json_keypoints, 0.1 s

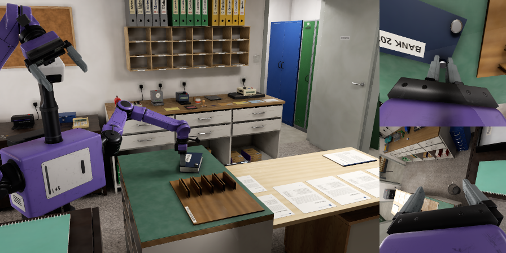R 419 -128 676, 73 13 -67, -19 -90 -38, 94. L 132 699 56, 0 0 -100, 59 -81 0, 19. Base. Camera 1167 -564 782, -59 75 -30, 79 61 -1
{"right": {"points": [331.7, -144.2, 756.5, 430.0, -76.8, 697.6, 408.4, -180.0, 654.1]}, "left": {"points": [131.8, 698.5, 176.0, 143.1, 682.9, 55.9, 120.3, 714.4, 56.0]}, "base": [0.0, 0.0, 0.000]}

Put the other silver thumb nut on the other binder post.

{"right": {"points": [331.6, -144.1, 756.5, 429.9, -76.7, 697.8, 408.4, -179.8, 654.1]}, "left": {"points": [132.1, 696.5, 174.8, 132.0, 686.6, 54.8, 132.3, 706.6, 54.8]}}
